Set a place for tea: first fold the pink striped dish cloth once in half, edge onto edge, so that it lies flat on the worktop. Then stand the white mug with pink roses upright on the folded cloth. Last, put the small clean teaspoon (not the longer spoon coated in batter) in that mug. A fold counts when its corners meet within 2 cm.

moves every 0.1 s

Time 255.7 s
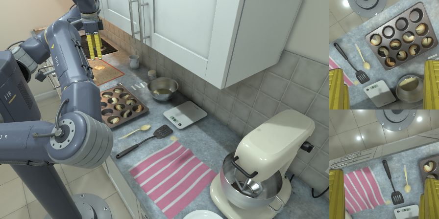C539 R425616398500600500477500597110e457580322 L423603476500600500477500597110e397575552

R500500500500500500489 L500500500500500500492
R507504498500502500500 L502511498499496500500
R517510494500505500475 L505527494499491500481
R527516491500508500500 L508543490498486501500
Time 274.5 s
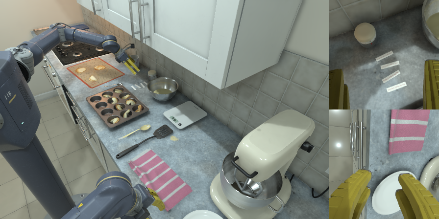C539 R491671327535591524574458552042e407623254 L450670569556580520536498407110e335615579

L480505555501484503500
L480504555501484502500
L480504554502484500500
L480503554502484499500
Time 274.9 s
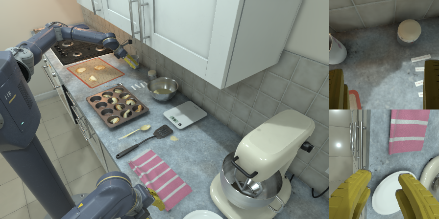C539 R491671327535591524574458552042e407623254 L442672591549581533556500417110e329614579

L480502553502484498500
L480501553503484498500
L480501552503485497500
L483501547503487497500
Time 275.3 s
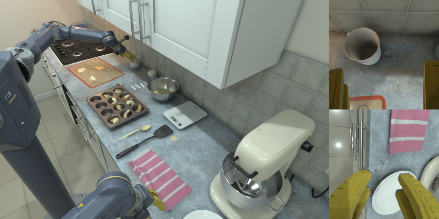C539 R491671327535591524574458552042e407623254 L434673613543578545572500431110e324613578

L486501539503489498500
L492500523502493499500
hold
hold
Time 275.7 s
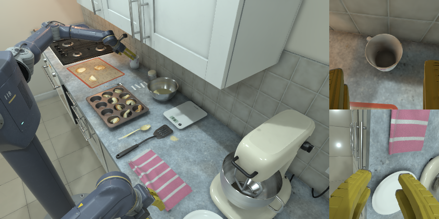C539 R491671327535591524574458552042e407623254 L431673621540577550578500437110e324613578

L500500499
L501502501
L505510506
L511520512
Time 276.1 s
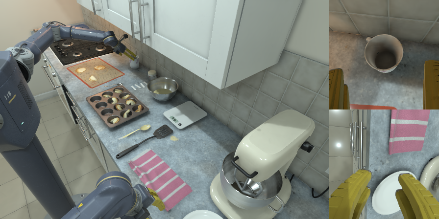C539 R491671327535591524574458552042e408623254 L433675623540577550578500437110e325613578

L514526516
L514525516e521507501
L512523515
L512520514
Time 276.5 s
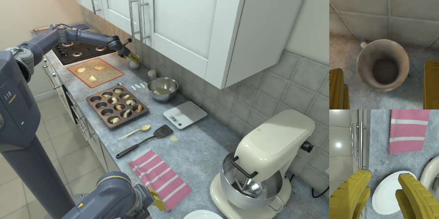C539 R491671327534591524574458553042e408623254 L438685629540577550578500437110e333617579

L509518511
L507513509
L503507505
hold
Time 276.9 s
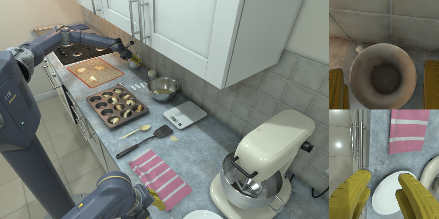C539 R491671327534591524574458553042e408623254 L441690632540577550578500437110e338619578

hold
L500500500500500500460
L500500500500500500460
L500500500500500500460
hold
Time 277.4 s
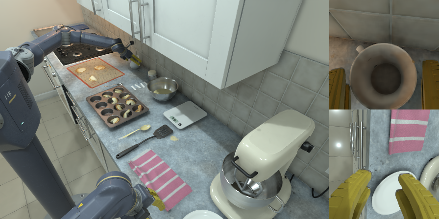C539 R491671327535591524574458552042e407623254 L441690632540577550578500437101e338619578

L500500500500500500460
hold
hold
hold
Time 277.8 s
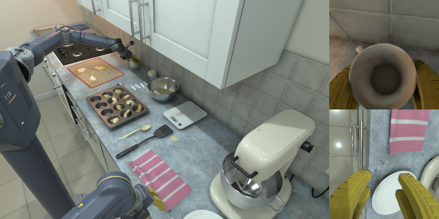C539 R491671327534591524574458552042e407623254 L441690632540577550578500437073e338619578

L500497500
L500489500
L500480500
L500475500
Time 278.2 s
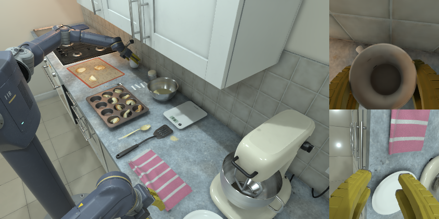C539 R491671327534591524574458552042e407623254 L441687632540577550578500437076e337618579

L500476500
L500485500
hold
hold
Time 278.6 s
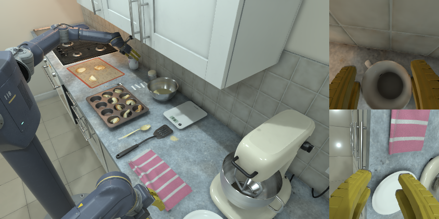C539 R491671327535591524574458552042e407623254 L441680632540577550578500437081e336617579

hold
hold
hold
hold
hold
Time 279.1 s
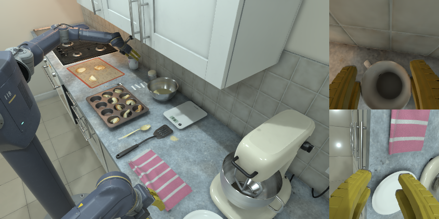C539 R491671327535591524574458552042e407623254 L441680632540577550578500437078e336617579

hold
L500500500500500500531
hold
hold
